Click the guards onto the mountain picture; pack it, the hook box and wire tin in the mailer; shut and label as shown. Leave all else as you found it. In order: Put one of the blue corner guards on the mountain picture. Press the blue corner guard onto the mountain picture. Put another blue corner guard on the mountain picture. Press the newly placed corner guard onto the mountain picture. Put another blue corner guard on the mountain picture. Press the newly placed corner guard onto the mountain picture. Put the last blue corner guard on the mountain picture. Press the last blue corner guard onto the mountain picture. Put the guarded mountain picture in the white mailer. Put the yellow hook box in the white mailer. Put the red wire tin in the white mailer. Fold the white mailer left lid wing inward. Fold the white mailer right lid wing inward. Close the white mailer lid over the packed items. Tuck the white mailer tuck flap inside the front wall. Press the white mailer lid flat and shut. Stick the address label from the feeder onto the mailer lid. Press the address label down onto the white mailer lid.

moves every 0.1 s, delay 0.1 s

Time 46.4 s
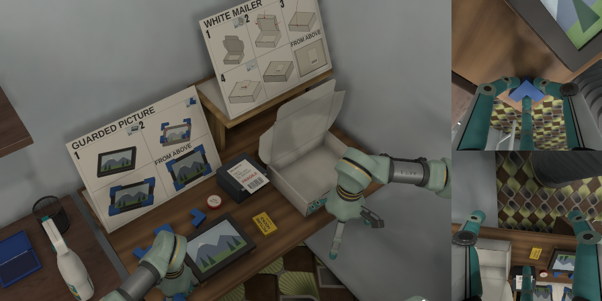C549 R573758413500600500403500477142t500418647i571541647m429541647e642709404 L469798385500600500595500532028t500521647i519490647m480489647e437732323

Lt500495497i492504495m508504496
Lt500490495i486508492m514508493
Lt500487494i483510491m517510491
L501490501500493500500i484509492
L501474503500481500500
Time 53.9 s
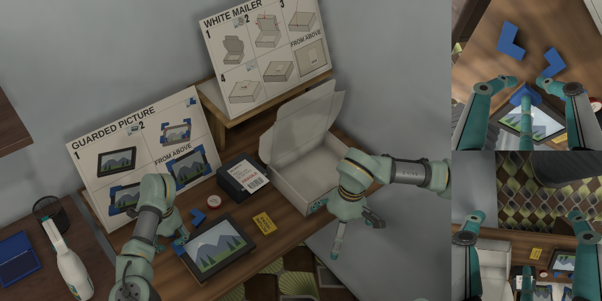C549 R574757413500600500403500477142t500418647i571541647m429541647e642709404 L462789422502600501465500594035t500527647i523487647m481488644e456734352

L490495496499503503500m483494507
L477488492499507503500t500503500m482493506
L461488487500513502500m484493505
L454494483500515501500m490493502
L457504484501515501500m500498499
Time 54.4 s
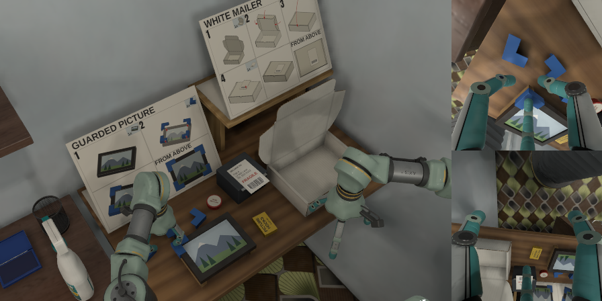C549 R573758413500600500403500477142t500418647i571541647m429541647e642709404 L456787421501600499471501596050t500530647i526485647m464483651e454731350

L470509487501511501500m509503496
L484509493m511504496
hold
L499501499
Lm502501499
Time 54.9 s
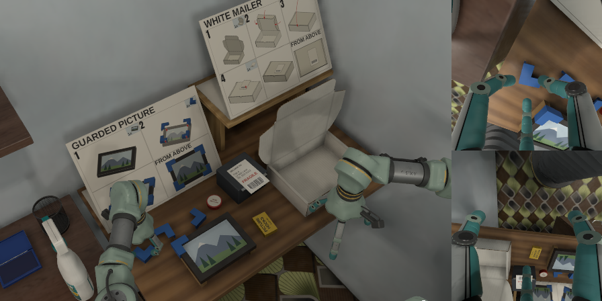C549 R573757413500600500403500477142t500418647i571541647m429541647e642709404 L444789416500600500485500599046t500530647i526485647m472484647e450731346

L501498498500500500500
hold
hold
L501506499
L502513500
L502519499
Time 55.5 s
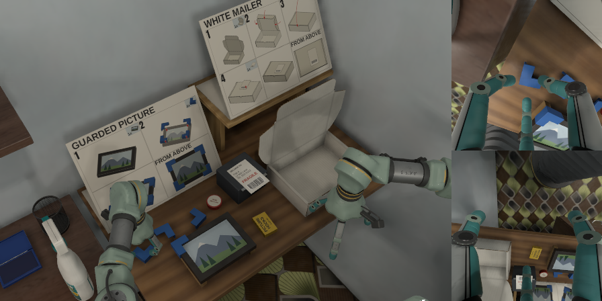C549 R573757413500600500403500477142t500418647i571541647m429541647e642709404 L443789416500600500485500599045t500530647i526485647m474485646e450731345

L502520499
L501517499
L501512499
hold
hold
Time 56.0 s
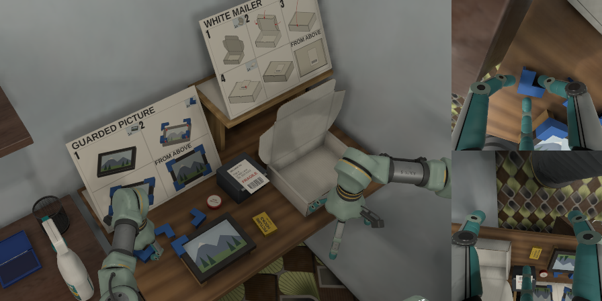C549 R573758413500600500403500477142t500418647i571541647m429541647e642709404 L444797417500600500485500599045t500530647i526485647m474485646e451735346

hold
L502499498
hold
hold
Lt500496500i496502500m503502500
L501498499t500495500i495503500m504502500
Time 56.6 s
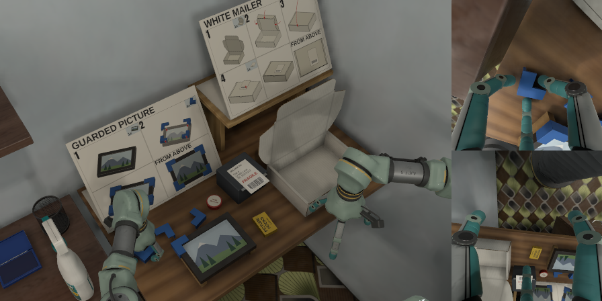C549 R573758413500600500403500477142t500418647i571541647m429541647e642709404 L444798416500600500485500599045t500530647i526485647m474485646e451736346

Lt500495500m504502500
Lt500495500i495503500m504502500
Lt500495500i495503500m504502500
Lt500495500i495503500m504502500
Lt500495500i495503500m504502500
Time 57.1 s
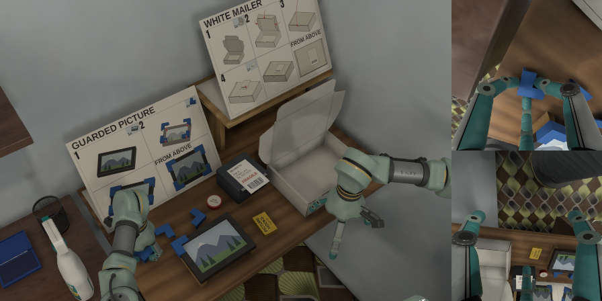C549 R573758413500600500403500477142t500418647i571541647m429541647e642709404 L444798417500600500485500599030t500522647i519489647m479488647e451736346

Lt500498499i496502498m503501499
Lt500494497i490506495m509505496
Lt500489494i485509491m515508492
L502496499t500487494i483510491m516509492
L504482497500502500500
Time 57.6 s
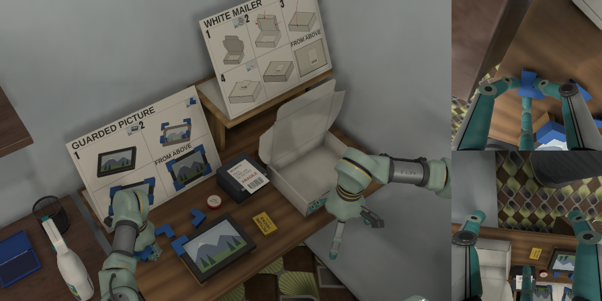C549 R573758413500600500403500477142t500418647i571541647m429541647e642709404 L444798417500600500485500599025t500520646i517490646m481490646e451736346

L509465495500504500500
L525455486500508500500i485510492e491483492
L543456477500511500500
L559468468500513500500
L568480462500514500500
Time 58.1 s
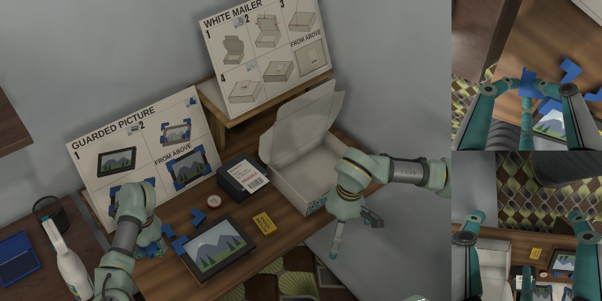C549 R573757413500600500403500477142t500418647i571541647m429541647e642709404 L452786413500600500493500600024t500520646i517490646m482490646e448731342

L574491459499514500500
L574496459499514500500
L567498463499512499500
L556500469499510499500
L537503479
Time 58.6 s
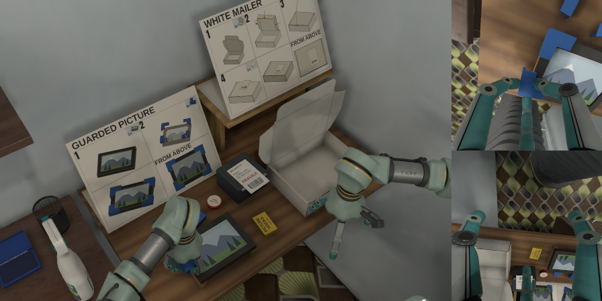C549 R573758413500600500403500477142t500418647i571541647m429541647e642709404 L478782398499600501511500599024t500520646i517490646m482490646e444731337

L521506488
L509508495
L503507498500501499500
L502505499
L501503499
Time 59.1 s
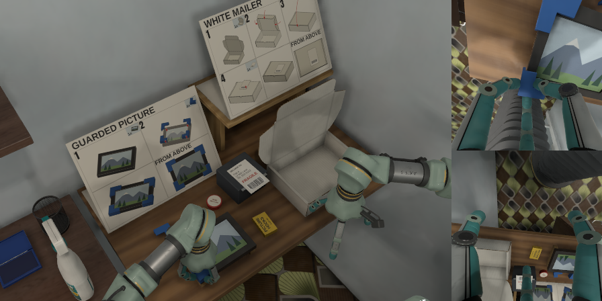C549 R573758413500600500403500477142t500418647i571541647m429541647e642709404 L485785395500600500516500599024t500520646i517490646m482490646e445733338

hold
Li485511492m515507493
hold
hold
L501504499500502500500
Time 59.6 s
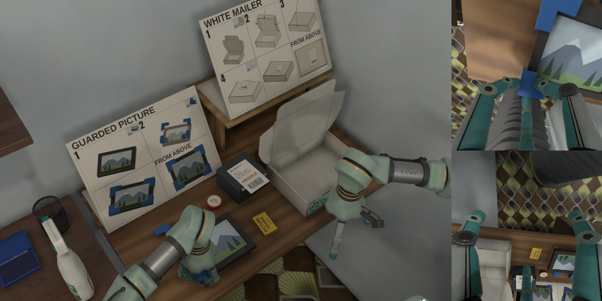C549 R573758413500600500403500477142t500418647i571541647m429541647e642709404 L485786395500600500516500599024t500520646i517490646m482489646e445734337

L502508499500504500500
L502510500500504500500
L502508501
L501505502
L501502503
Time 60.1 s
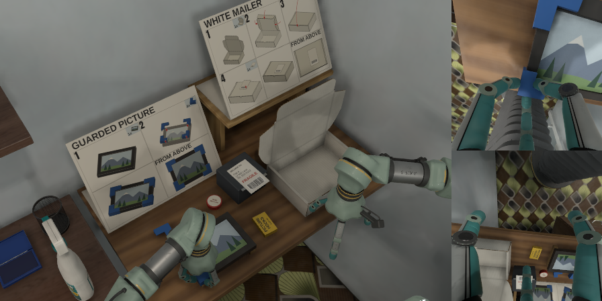C549 R573758413500600500403500477142t500418647i571541647m429541647e642709404 L486789395500600500520500598024t500520646i517490646m482489646e445736337

L502501503
L502501503
Lt500490496i484511491m513509493
L501501502
hold
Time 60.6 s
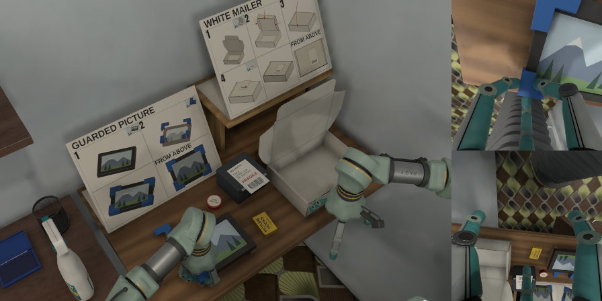C549 R573758413500600500403500477142t500418647i571541647m429541647e642709404 L486790396501600500520500598024t500519646i517490647m482489646e446736338

hold
hold
Lt500491496i488509493m511506495
Lt500497499i496503498m504502499
Lt500501500i501500500m499500500
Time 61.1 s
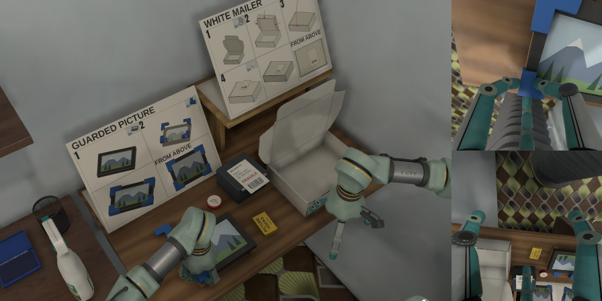C549 R573758413500600500403500477142t500418647i571541647m429541647e642709404 L486790396500600500520500598025t500520646i517490646m482490646e446736338

Lt500502500i502499500m498499500
Lt500503500i503498500m497498500
Lt500504500i503498500m497498500
Lt500505500i505497500m496498500
Lm498499500
Li502499500m499499500
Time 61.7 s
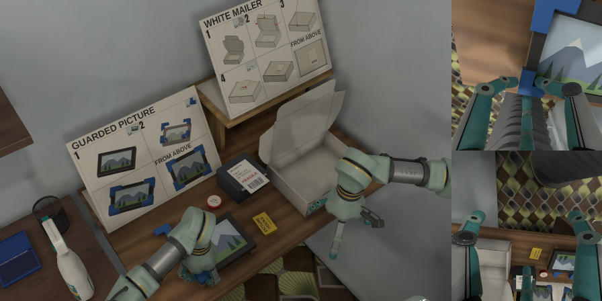C549 R573758413500600500403500477142t500418647i571541647m429541647e642709404 L486790396500600500520500598035t500525646i522487647m477487646e446736338

hold
L501498499
L501492499
L501486499
L501486498
L501490497
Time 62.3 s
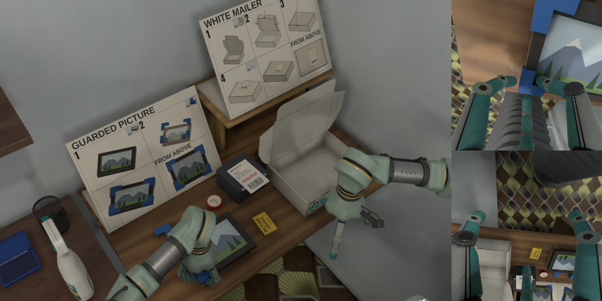C549 R573758413500600500403500477142t500418647i571541647m429541647e642709404 L486788396500600500520500598039t500527646i524486647m476486646e446735339

L500496491
L498498485
L497500480
L497501478
L498503483
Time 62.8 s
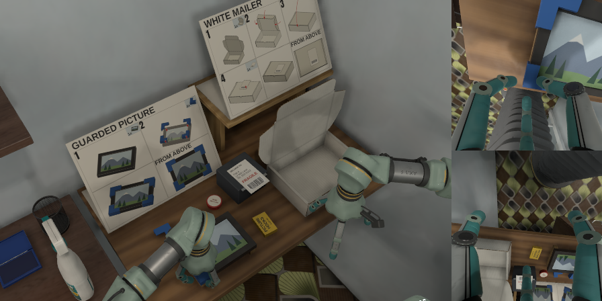C549 R573758413500600500403500477142t500418647i571541647m429541647e642709404 L485786393500600500520500598039t500527646i524486647m476486646e444734336

L500505490
L500508496
L501511499
L501514498
L501518497
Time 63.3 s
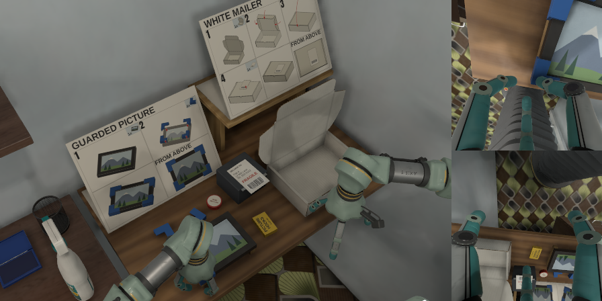C549 R574757413500600500403500477142t500418647i571541647m429541647e642709404 L485788389500600501520499598038t500526645i524486647m476486646e442735333

Lt500504502
L500516496t500505503
Lt500506504
Lt500507505
Lt500508506
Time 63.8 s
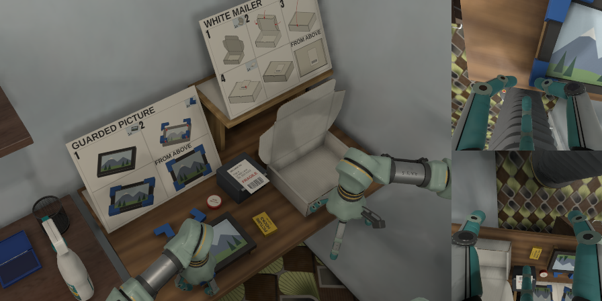C549 R574757413500600500403500477142t500418647i571541647m429541647e642709404 L485789390501600504520496598036t500523643i524486647m476486646e442736332

Lt500509506
L500515495495500501500t500511506
Lt500512506
Lt500513506
Lt500514506
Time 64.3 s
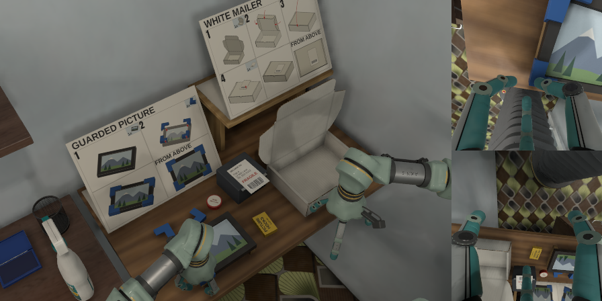C549 R574757413500600500403500477142t500418647i571541647m429541647e642709404 L485789390500600504520496598036t500523645i524486647m476486646e442736332

R499495500e500497500 L500513496t500514506e504505504
R499489500e500490500 L500506496t500515506e504499504
R499480500e500481500 L500497496t500516505e504490504
R500472500e500473500 L500487497e504480505
R500465499e499467500 L500475499t500514503e503471505
R501462499e499465500 L501465499t500506501e502466505
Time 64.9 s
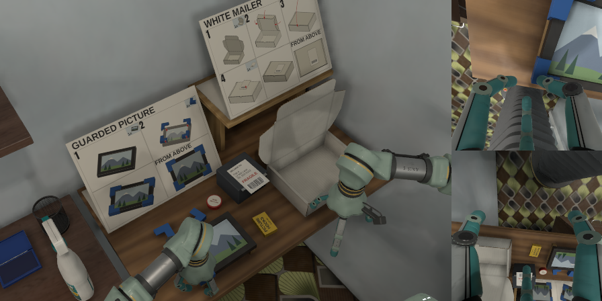C549 R573753413500600500403500477142t500418647i571541647m429541647e642704404 L484787389500600502519498598043t500533649i524486647m476486646e442734332

R502462498e499466500 L502461498t500492498e501465504
R502467497e499470500 L502466498t500489497e501469503
R502470498e499472500 L501469498t500490497e502472503
R501472499e499474500 L501472500e502473503
R501472500e499474501 L501472500e502473503
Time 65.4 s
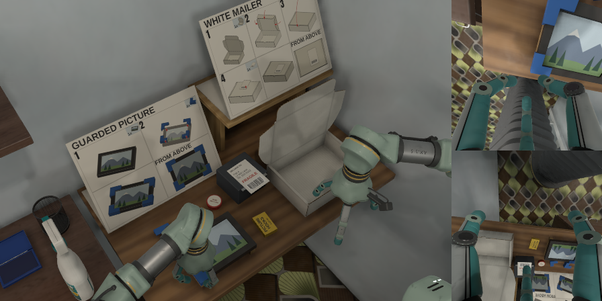C549 R573739413500600500403500477142t500418647i571541647m429541647e642691403 L485775389500600500520500598040t500529648i524486647m476486646e443721333

R501471499e499473501 L501471500e502472502
R501470499e499472501 L501470499e501471502
R501471498e499472501 L501470499e501472502
R501476498e499475501 L501475498e502475502
R501483499e499482501 L501482499e502481502
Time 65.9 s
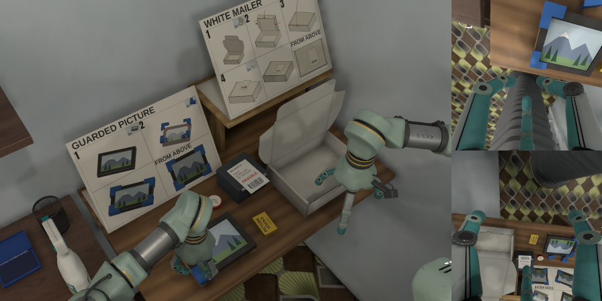C549 R573728413500600500403500477142t500418647i571541647m429541647e642680404 L484763389500600500520500598039t500528647i524486647m476486646e443710333

hold
hold
hold
hold
hold
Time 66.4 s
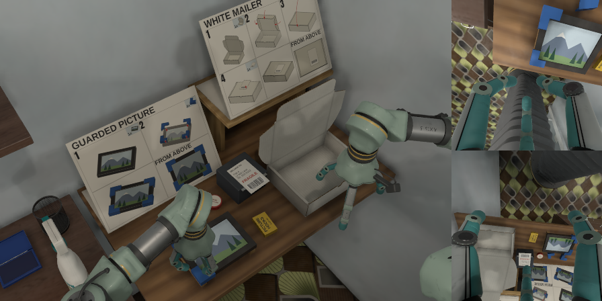C549 R573724413500600500403500477142t500418647i571541647m429541647e642675404 L484760389500600500520500598039t500528647i524486647m476486646e443705333

hold
hold
B502501501
B507502504
B515505508
B524509512
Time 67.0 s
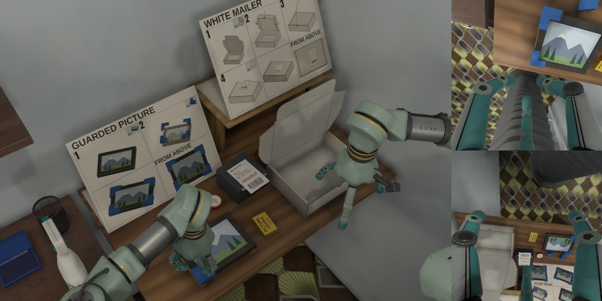C549 R573724413500600500403500477142t500418647i571541647m429541647e641675405 L484759389500600500519500598039t500528647i524486647m476486646e442705333

B533512515
R497500502 B539514519
B543515521
B546516523
B548517523
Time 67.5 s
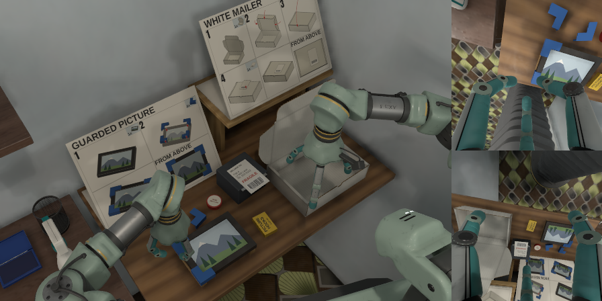C549 R555724429500600500404500471142t500418647i571541647m429541647e624675424 L467760400500600500513500599039t500528647i524486647m476486646e430705341

B547517523
B545516522
B541515521
L502498498 B535513518
B528510514
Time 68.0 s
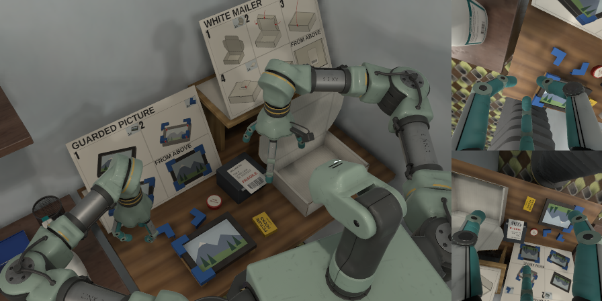C549 R529724448500600500407500463142t500418647i571541647m429541647e599675449 L444760411500600500505500600039t500528647i524486647m476486646e412705349

B521507510
B512504506
hold
hold
hold
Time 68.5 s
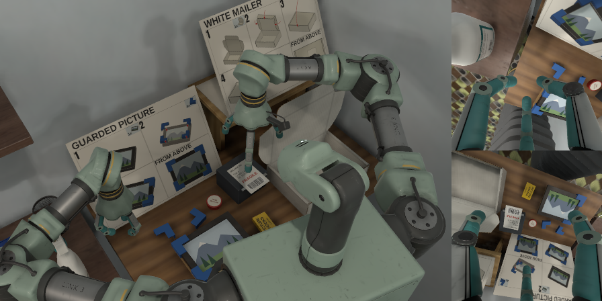C549 R518724455500600500408500460142t500418647i571541647m429541647e589675458 L435760415500600500502500600039t500528647i524486647m476486646e404705352

hold
hold
hold
hold
hold
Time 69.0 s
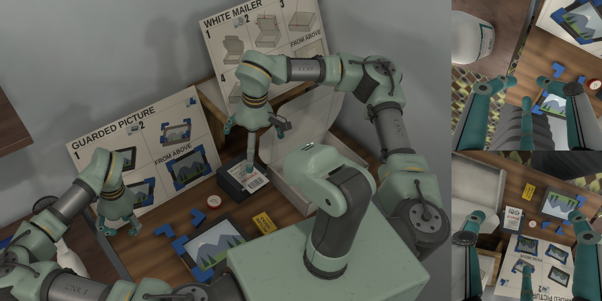C549 R519724454500600500408500460142t500418647i571541647m429541647e589675457 L436759415500600500502500600039t500528647i524486647m476486646e405705352

hold
R514494502 L512510509500516500500t500503500i503499500m497499501
R524490507 L521522520500532500500
R532488511 L531535531500549500500i502499500m498499500
R533487511 L536540537500558500500
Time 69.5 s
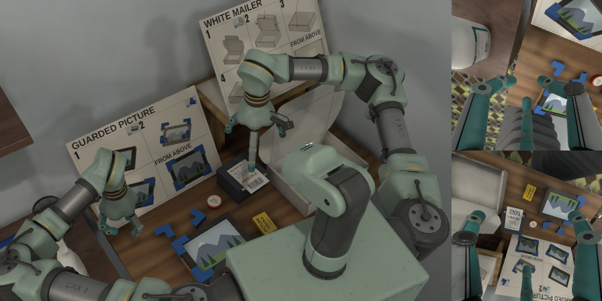C549 R521723455500600500408500460142t500418647i571541647m429541647e591674457 L438762417500600500514500599043t500530647i525486647m475486647e406706355

R525490508 L539543539501564500500
L539544539501565500500
L537542535501561500500
R502498498 L532537530501553500500
L522528521501536500500
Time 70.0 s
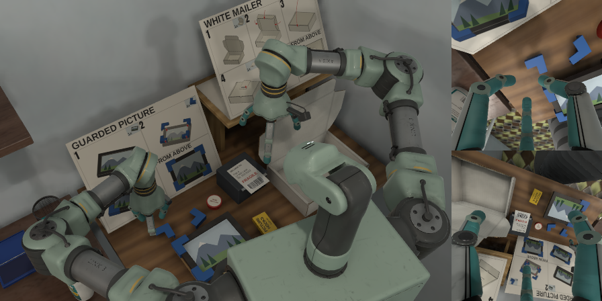C549 R530720458500600500408500460142t500418647i571541647m429541647e599672457 L452779432500600499582500557044t500531647i526485647m474485647e416711372

L512520511501520500500
L505513504
L502508500
L500505499
L500503498
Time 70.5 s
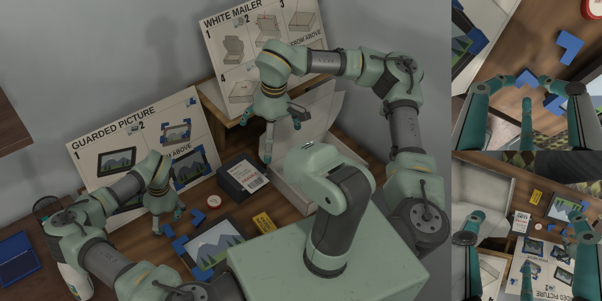C549 R530720458500600500408500460142t500418647i571541647m429541647e599672456 L457788438500600500596500528044t500531647i526485647m474485647e422714379

hold
hold
hold
L500499499
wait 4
R501498498 L500499499
hold
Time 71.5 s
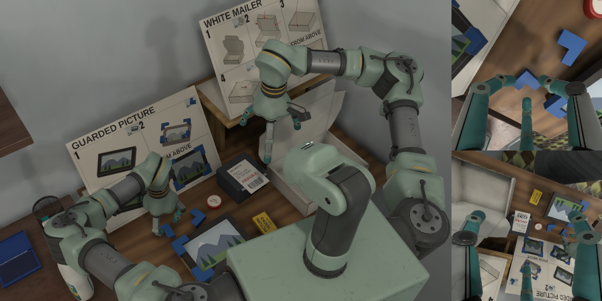C549 R530720458500600500408500460142t500418647i571541647m429541647e599672456 L457789438500600500596500528044t500531647i526485647m474485647e422715379

hold
L500506499500501500500
L499514499
L500520499
L500520499
L500517499
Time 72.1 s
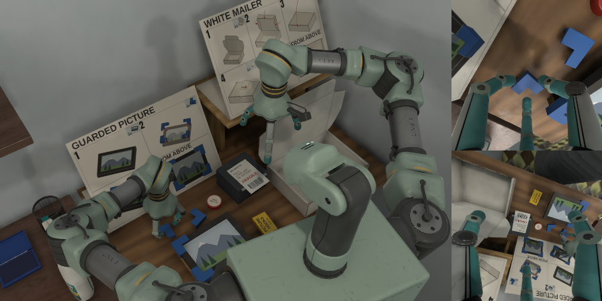C549 R530720458500600500408500460142t500418647i571541647m429541647e599672456 L457794438500600500596500527044t500531647i526485647m474485647e422717379

L500513499e506513500
hold
hold
L501500499
hold
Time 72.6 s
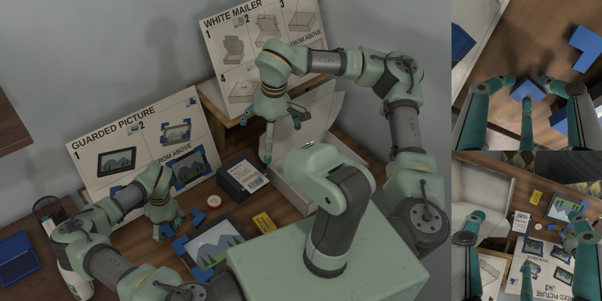C549 R530719458500600500408500460142t500418647i571541647m429541647e599672456 L457798438500600500596500527044t500531647i526485647m474485647e424721378

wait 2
Lt500495500i496502500m504502500
Lt500494500i495503500
Lt500494500m504502500
Lt500494500i495503500m504502500
Lt500494500i495503500m504502500
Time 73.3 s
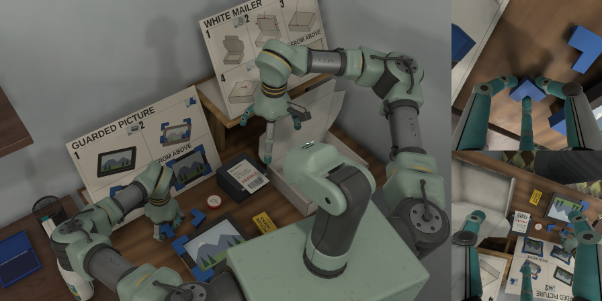C549 R530720458500600500408500460142t500418647i571541647m429541647e599672456 L457798438500600500596500527035t500525647i522487647m477487647e424721378

Lt500494500i495503500m504502500
Lt500494500i495503500m504503500
Lt500496498i496502498m504502498
Lt500492496i490506495m510506495
Lt500487493i484509490m516509491
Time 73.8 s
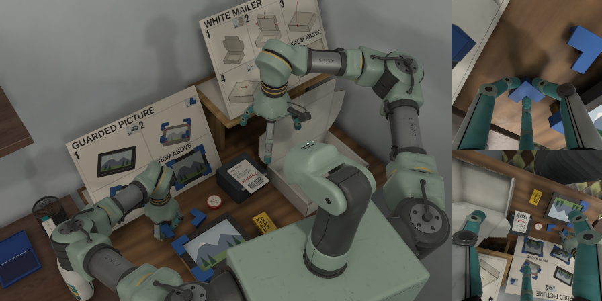C549 R530720458500600500408500460142t500418647i571541647m429541647e599672456 L457798438500600500596500527026t500519648i518489648m480489647e424721378

L500496499t500486493i483510490m516510491
L503482499t500487494
L509466501500499500500t500494498i492505497m507504497
L526456504500498500500t500498500i497501500m503501500
L546456508500496500500
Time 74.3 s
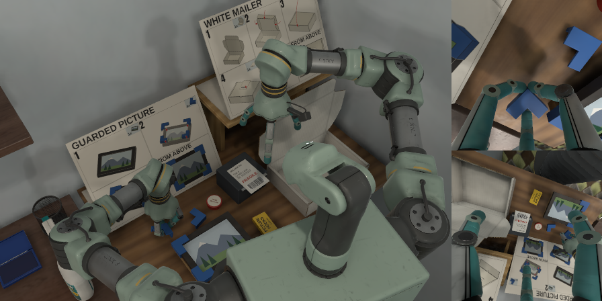C549 R530720458500600500408500460142t500418647i571541647m429541647e599672456 L457794438500600500596500528006t500511643i508495642m490494642e423718379

R501498499 L564467512500496500500i497502498
L575480514500495500500t500495498i495503497m505503498
L581491515500495500500i494503497
L581496515500496500500e556509540
L572498513500496500500
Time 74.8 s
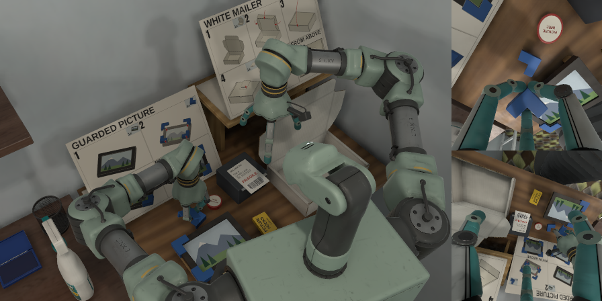C549 R530719458500600500408500460142t500418647i571541647m429541647e599672456 L480783443500600500594500533006t500511644i509495643m490494643e434714391

L560499510
L539502505
L520506502501499500500
L507508500
L501507499
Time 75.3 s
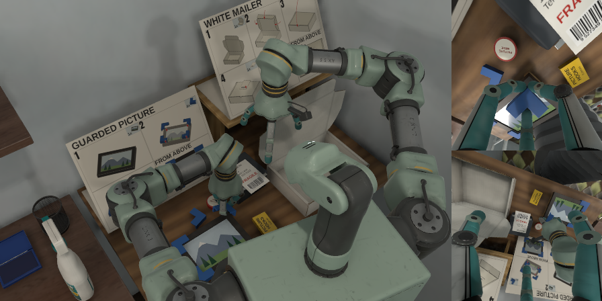C549 R531719458500600500408500460142t500418647i571541647m429541647e599672456 L502784448500600500593500536006t500511644i509495643m490494643e450717401

L500505499
hold
R500499498 L500501498
hold
hold
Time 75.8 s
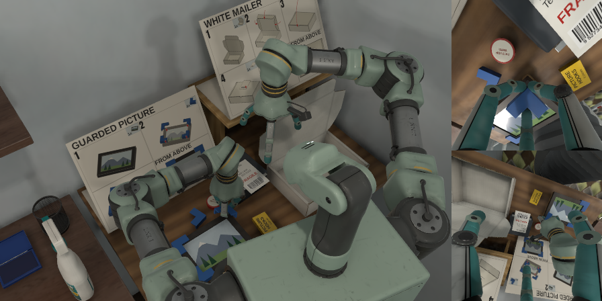C549 R530719458500600500408500460142t500418647i571541647m429541647e599672456 L502786448500600500593500537006t500511644i509495643m490494643e450718401

hold
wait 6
Le501488505
Le501479508
Le501470510
Le502468510
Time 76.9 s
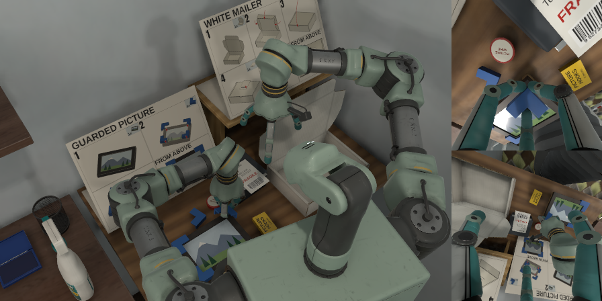C549 R530719458500600500408500460142t500418647i571541647m429541647e599672456 L502786448500600500593500537006t500511644i509495643m490494643e450716402

L499499498i494502498e503471509
Le504480507
Li494502497
hold
L499498499
